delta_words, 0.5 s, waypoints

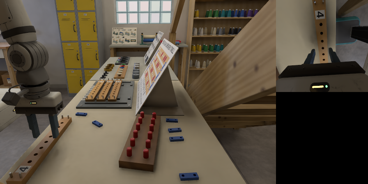R -271 300 469, 1 100 0, -100 1 3, 47. Camera 348, 0 35 94, 100 1 0

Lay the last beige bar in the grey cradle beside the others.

R left 3 down 30 away 2 tipaway 0
